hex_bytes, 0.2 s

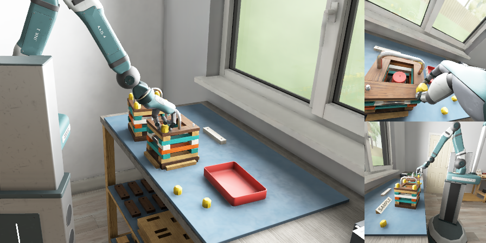R -44 540 1249, 2 97 24, 100 -1 -5, 12, tips 15 28 125, 15 65 126, 7 44 74. Base. Camera 714, 1 38 92, 100 -3 0

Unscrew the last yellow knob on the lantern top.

8107FC80683F4F538AFFF80484B7EA80A7BC7E78008007EC800800800
